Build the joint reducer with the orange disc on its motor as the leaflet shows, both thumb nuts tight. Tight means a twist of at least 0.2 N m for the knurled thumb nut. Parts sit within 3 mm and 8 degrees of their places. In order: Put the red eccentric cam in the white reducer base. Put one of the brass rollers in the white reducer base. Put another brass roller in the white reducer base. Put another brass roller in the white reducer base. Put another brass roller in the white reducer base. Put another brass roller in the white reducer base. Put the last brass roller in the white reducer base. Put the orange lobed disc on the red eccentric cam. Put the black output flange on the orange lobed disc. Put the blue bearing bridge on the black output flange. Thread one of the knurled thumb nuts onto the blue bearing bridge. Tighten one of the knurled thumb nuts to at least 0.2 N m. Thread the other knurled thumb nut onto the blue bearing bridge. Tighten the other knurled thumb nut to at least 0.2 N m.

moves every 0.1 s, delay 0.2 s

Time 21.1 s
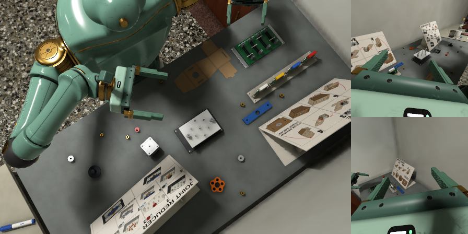C577 R494680306599514490493479403110e390708272 L563740392489515402406529515110e513770472

hold
L499500500
L497500498500502502500
L493501494500505505500
L488502490501508508500e509501498
L483503486502510511500e512502496
L478504484504513513500e516502495
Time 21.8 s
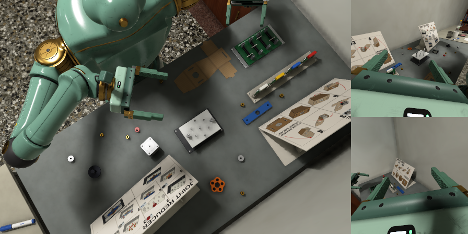C577 R494680306598514490493479403110e390709272 L562740391485515402405526518110e514770472

L473504483505516516500e519501495
L468504484507519519500e522500494
R499499501 L463504485510522520500e525500492
L461504487513523520500e528500489
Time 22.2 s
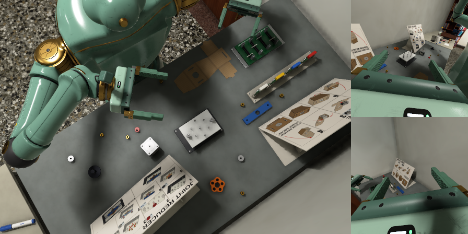C577 R494680306598514490493479403110e390709272 L553742384464514408407506537110e521770470

L461505489516524520500e530500487
R500500500 L462506491518524519500e531501484
L466507491520522515500e531502479
L472508489521519510500e532503473
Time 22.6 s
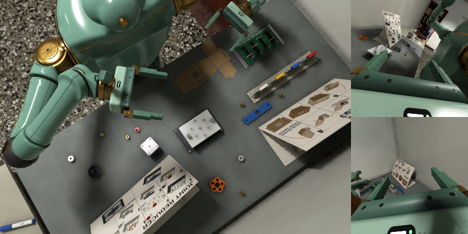C577 R494680306598514490493479403110e390708272 L536744377432513428428470563110e532771466

L479510485520516504500e534503468
L485511480519512499500e534503465
L491512475517507494500e532500463
L494512473516504491500e530497463
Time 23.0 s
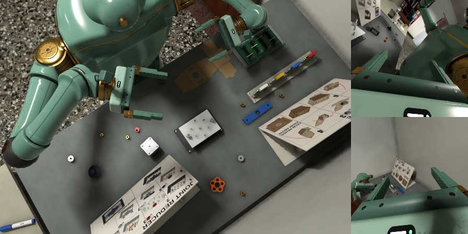C577 R494680306598514490493479403110e390708272 L524748372412518456455440566110e546772455

L496512473516501488500e529493463
L500513473516499486500e528488464
L503513474515497485500e527483467
L506513475515494483500e526479469
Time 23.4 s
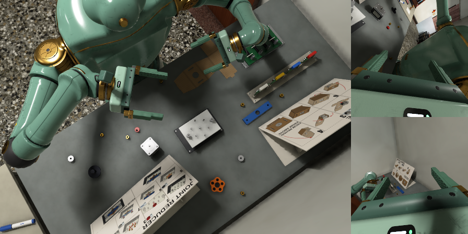C577 R494680306598514490493479403110e390708272 L520753361412537470453429553110e560770439

L511513476515491482500e524476472
L515512477514489481500e522473475
L520510479512487480500e520470479
L525508480510484480500e518468483
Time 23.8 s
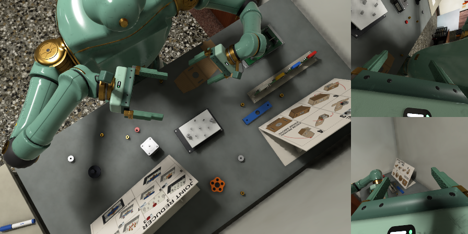C577 R494680306598514490493479403110e390708272 L523759350425562477434432532110e571762425

L529507481509482481500e515468487
L532504484508482481500e513468490
L535501487506481482500e510469493
L536499489504480483500e508470496
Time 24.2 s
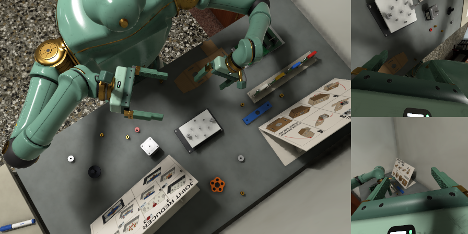C577 R494680306598514490493479403110e390708272 L533764342451584477413451504110e579749417

L537497491503480484500e507471499
L538495493502480485500e506473502
L536493496500481486500e504476503
L535491498499482487500e502479503
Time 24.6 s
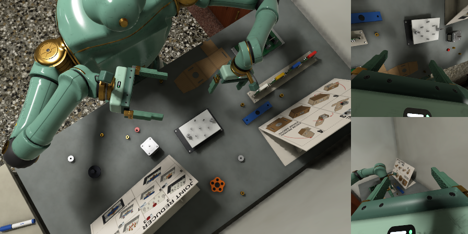C577 R494680306598514490493479403110e390708272 L549764337481595474407474474110e583736415

L532490499499483489500e502481505
L529491501499484490500e501483505
L526492502498487491500e500487505
L523492502498489493500e500489505
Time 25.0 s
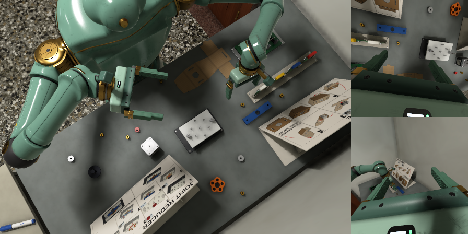C577 R494680306599514490493479403110e390708272 L564760336506596473414491449110e584726417

L519492502498490494500e500491504
L514493502498492495500e500493503
L509495502499495497500e500495502
L506497501500497498500e500497500
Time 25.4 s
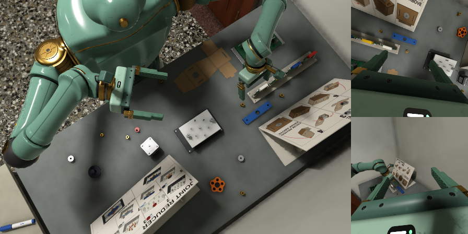C577 R494680306598514490493479402110e390708272 L574757337521594473424498435110e584721419

L503498501500498499500
hold
hold
hold
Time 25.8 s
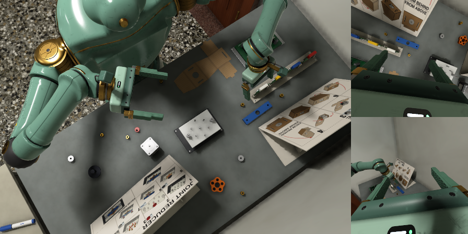C577 R494680306598514490494479403110e390708272 L577756337526593473428500431110e584720419

B499500499
B496502492
B490505481
B483508469
B477512457
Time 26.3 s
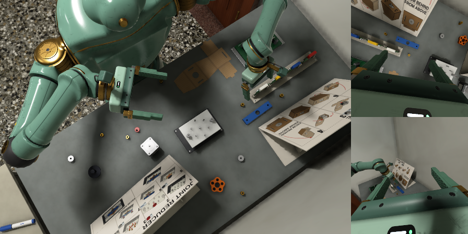C577 R493680306598514489493479403110e389708274 L576756337526593473427500431110e584720419

L499499501 B471515447
B467517439
B464519432
B461521426
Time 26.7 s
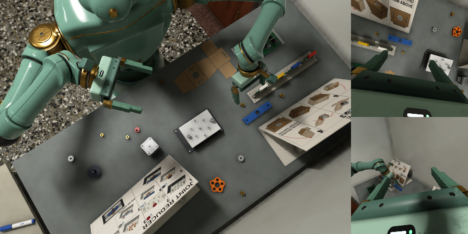C577 R480680311596514478481479404110e373708291 L566756331522593470420500441110e584720412

B459522423
B458523422
B459523422
B460521425
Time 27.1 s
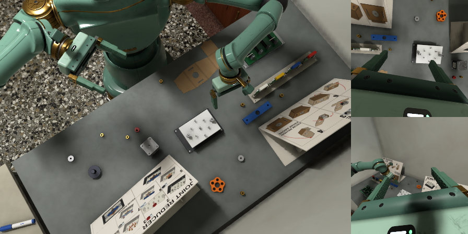C577 R459680323589514457461479410110e350708327 L548756324515593466409500459110e582720399

B463519431
B467518438
B471515446
B476512456
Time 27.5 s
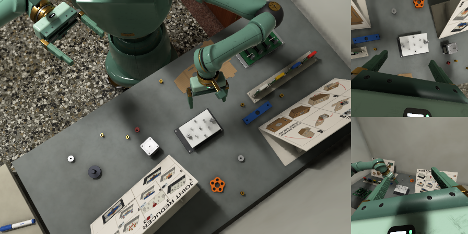C577 R440680341578514439442479421110e335709368 L527756322508593463402500480110e577720387

B482509468
B489505479
B495502491
hold
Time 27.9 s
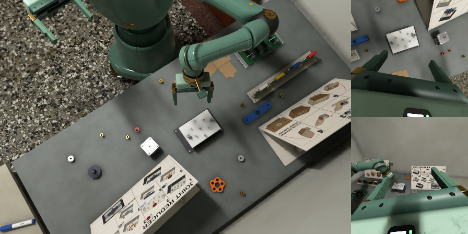C577 R431680353569514429432479430110e331708394 L515756323503593463400500494110e573720381

hold
hold
hold
hold
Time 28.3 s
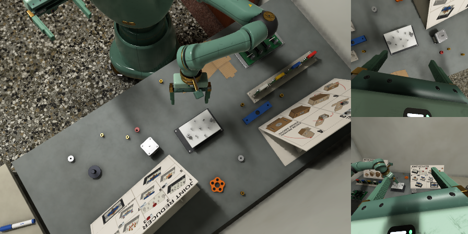C577 R431680354567514428431479431110e330708398 L513756323502593463400500495110e573720380

L493504498501498500460
L484510496501495500460
L473517492502492501460
L466523490503489501467
L462527489503488501500
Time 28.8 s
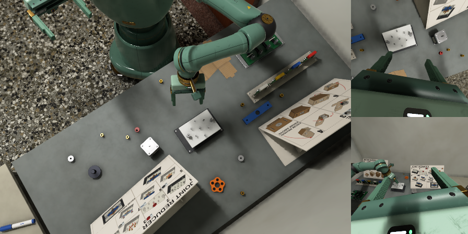C577 R431680354568514428431479431110e330708398 L510758322503593464400500492072e570721376

L460528489503488501500
L460529489503487502500e461511473
L460531489502487502500e461508476
L461531489502487501500e460506479
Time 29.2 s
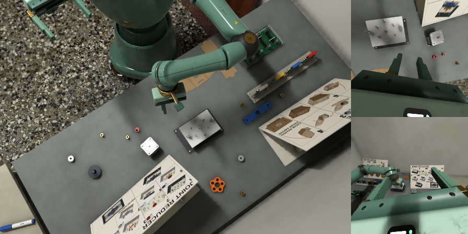C577 R431680354567514428431479431110e330708398 L495769317508595469403500475039e556726363

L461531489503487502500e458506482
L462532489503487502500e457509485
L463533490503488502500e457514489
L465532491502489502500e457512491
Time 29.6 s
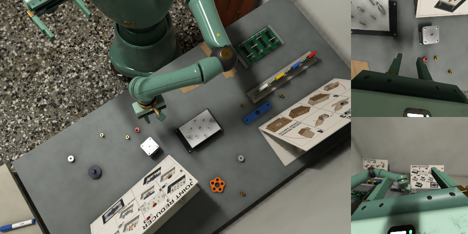C577 R430680354567514428431479431110e330708398 L478783312511596476410499456039e538729353

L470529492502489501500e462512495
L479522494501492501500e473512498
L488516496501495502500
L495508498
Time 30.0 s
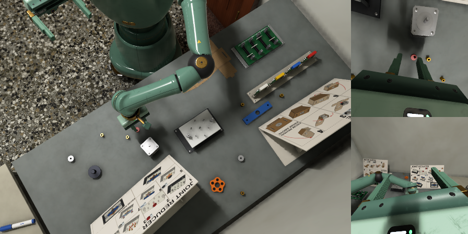C577 R430680354567514428431479431110e330708398 L463797307514598483419501441039e519734349

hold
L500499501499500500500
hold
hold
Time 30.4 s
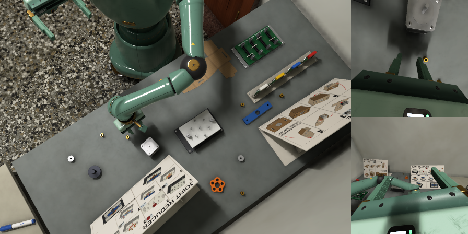C577 R431680354568514428431479431110e330708397 L460802306513598484422500437039e515737349

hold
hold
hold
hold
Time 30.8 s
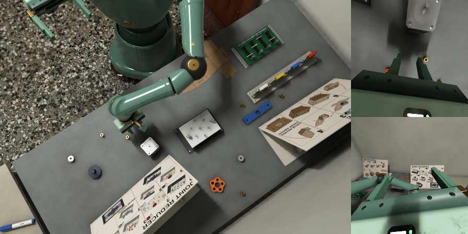C577 R430680354568514428431479431110e330709397 L460802306513598484422500437039e515737349

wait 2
L501497508500497500500
L502495517500494500500
L502494527500491500500e509492500
L503495534500489500500e510491500
L503497536501488500500
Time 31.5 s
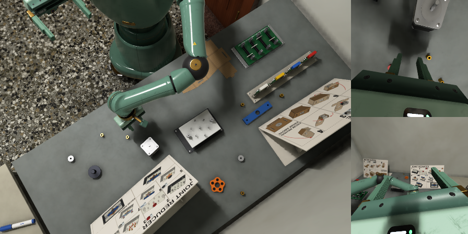C577 R430680354568514428431479431110e330709397 L460800311514598484426500433039e517737349

L503500534501488500500
L502504524501491499500
L501506515501495499500
L500504507500497500500
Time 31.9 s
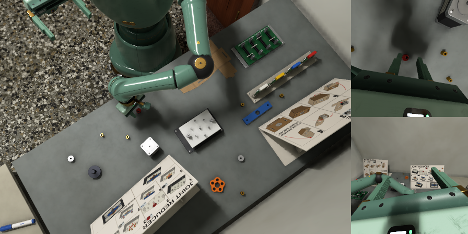C577 R430680354568514428431479431110e330708398 L461800325516598487438499421039e521735350

L500501502500499500500
hold
L500500501
hold
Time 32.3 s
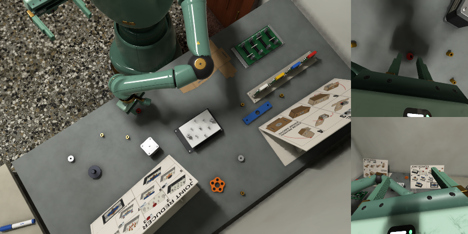C577 R430680354568514428431479431110e330708398 L461801328517598488441500419039e521736350

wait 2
L499505500
L499511499e498503500
L499513499e498502500
L499511499500500501500e498502500
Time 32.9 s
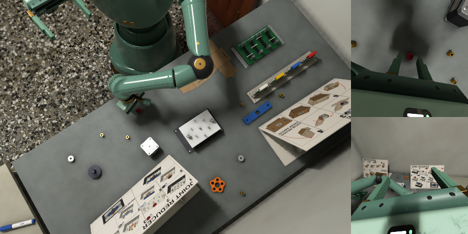C577 R430680354568514428431479431110e330708398 L461802328517598488441500419039e521737350

L500510500
L500508500
L500505500
hold
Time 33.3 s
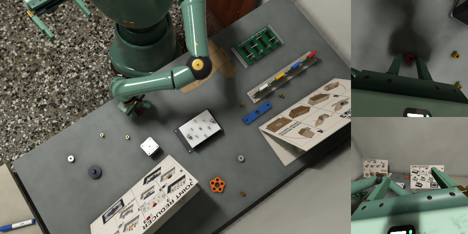C577 R430680354568514428431479431110e330708398 L461808327517598488441500419039e520738350

hold
L500499501500500500470
hold
hold
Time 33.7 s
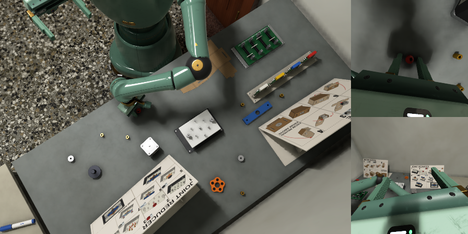C577 R430680354568514428431479431110e330708398 L461809327516598488441500419039e520739350

hold
hold
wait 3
L504491499
L508482497
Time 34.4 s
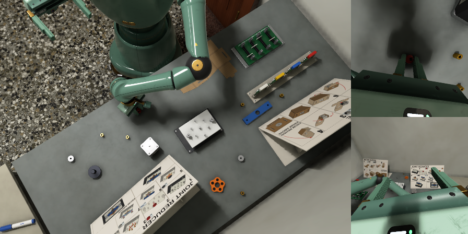C577 R430680354568514428431479431110e330708398 L460809327516598488441500419020e520739350

L513481495500505500500
L516485493500510500500
L517488493500515500500
L516490493500517500500
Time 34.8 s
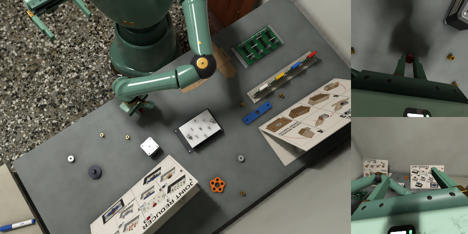C577 R430680354568514428431479431110e330708398 L465803326516598487437500422020e523735350

L516492493500518500500
L516493494500518500500
L516492493500519500500
L515492493500519500500
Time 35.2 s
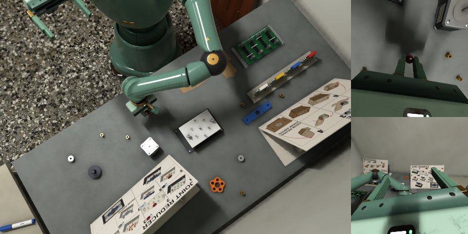C577 R430680354568514428431479431110e330708398 L472799323512598484420500441020e532731352

L515493494500518500500
L515493494500518500500
L516493493500518500500
L516493493500519500500
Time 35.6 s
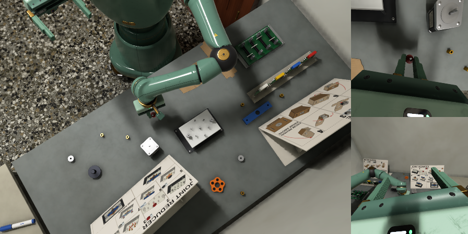C577 R430680354568514428431479431110e330709398 L478796320507598481406500465020e540728354

L516493494500519500500
L515493494500518500500
L515494494500518500500
L516494493500518500500
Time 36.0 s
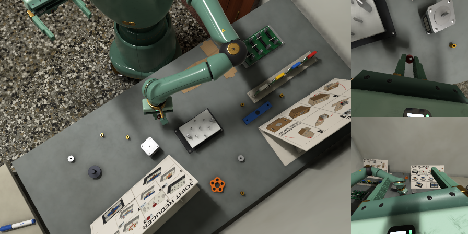C577 R430680354568514428431479431110e330708398 L485793317501598480400500493020e547725358

L517493493499518501500
L517493493500518501500
L517494494500519500500
L517495494500519500500
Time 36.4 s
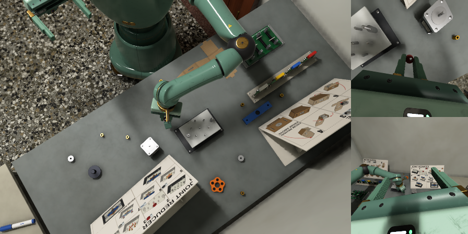C577 R430680354568514428431479431110e330708398 L492791314495598480402499520020e554723362

L518494493500518500500
L518494493500518500500
L518495493500519500500
L518495494500519500500
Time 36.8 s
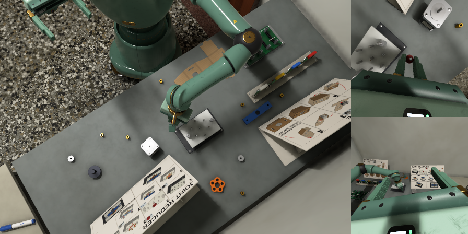C577 R431680354568514428431479431110e330708398 L500788311490598482411500546020e559722365

L518495493499518500500
L518495493499518500500
L518496494500519500500
L518496494500519500500
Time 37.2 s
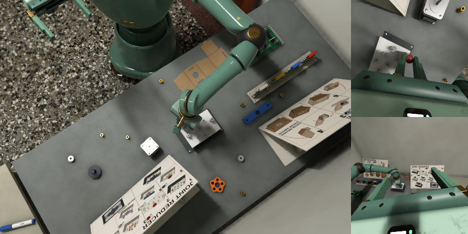C577 R431680354568514428431479431110e330708398 L507786308486598485428500569020e563721369

L518497493500519500500
L518498493500518500500
L516500495500516500500
L512503497500513500500
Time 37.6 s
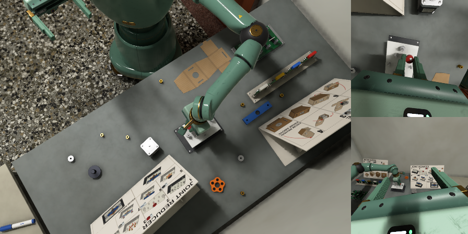C577 R430680354568514428431479431110e330708398 L515785305482598490450500587020e564720370

L507504498500508499500
L502504499
hold
L500501501
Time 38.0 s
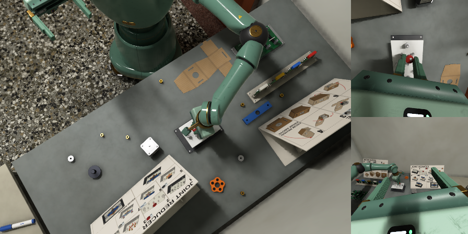C577 R431680354568514428431479431110e330708398 L520786303481598493464500593020e564720370

hold
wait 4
L501500501
L503500501500501501500
L504501502
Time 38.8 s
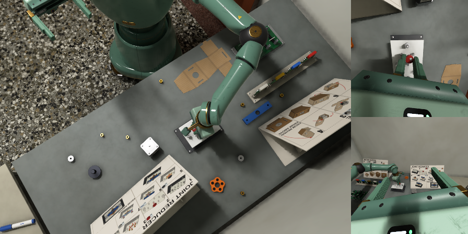C577 R431680354568514428431479431110e330708398 L520787303481598493464500593020e564720370

L505501502499501500500
L505501502
L505501502500501500500
L505501502
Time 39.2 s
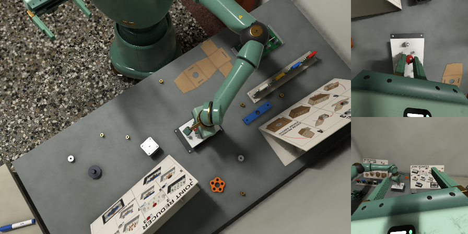C577 R431680354568514428431479431110e330708398 L521788304481598493465500594020e565721371

L505501502500501500500
L505501502
L505501502500501500500
L505501502
